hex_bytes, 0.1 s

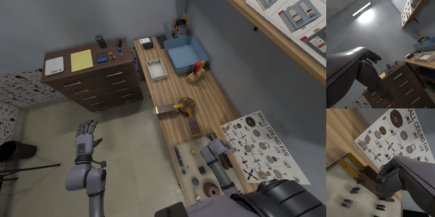R 405 816 49, 7 97 -25, 95 0 30, 13, tips 15 33 124, 22 61 125, 5 61 125, -11 40 66, -27 38 60. L -355 587 128, -10 71 70, 10 71 -70, 96, tips 15 12 123, 26 -105 124, 5 -106 125, -16 -106 122, -40 -102 103. Base. Head -18 66. Camera 915, 0 91 41, 100 0 0

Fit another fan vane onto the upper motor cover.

8258078607F481A804DD7800800800800800800800800800800800800800800800800800800800800800000800800800800800800800800800800800800800800800800800800800800
